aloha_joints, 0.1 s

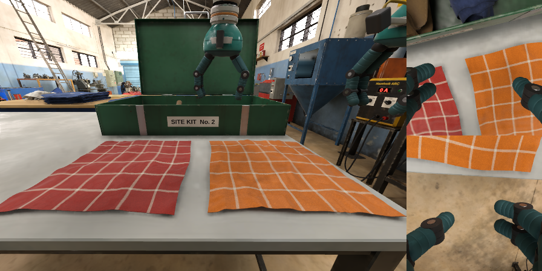R joints 94 97 -57 122 97 -85 43, 456 -317 139, 13 0 -99, 98 13 13, 42, tips 0 -30 146, 12 29 146, -12 29 147. L joints 121 27 -70 66 -95 94 -42, 593 -44 146, 13 1 -99, -28 -96 -5, 83, tips 0 50 146, 12 -49 147, -12 -50 147. Torso joints 369. Base. Head 0 20. Camera 186 0 171, 94 0 -34, 0 -100 0
[2.117, 0.475, -1.223, 1.146, -1.655, 1.646, -0.729, 0.66, 0.000, 0.050, 0.146, 0.012, -0.049, 0.147, -0.012, -0.050, 0.147, 1.649, 1.694, -0.992, 2.135, 1.688, -1.479, 0.758, 0.33, 0.000, -0.030, 0.146, 0.012, 0.029, 0.146, -0.012, 0.029, 0.147, 0.369, 0.000, 0.000, 0.000, 0.000, 0.348]

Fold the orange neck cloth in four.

[2.102, 0.514, -1.218, 1.268, -1.635, 1.661, -0.788, 0.56, 0.000, 0.047, 0.146, 0.012, -0.045, 0.147, -0.012, -0.046, 0.147, 1.646, 1.685, -0.992, 2.177, 1.691, -1.487, 0.824, 0.29, 0.000, -0.028, 0.146, 0.012, 0.027, 0.146, -0.012, 0.027, 0.147, 0.369, 0.000, 0.000, 0.000, 0.002, 0.349]
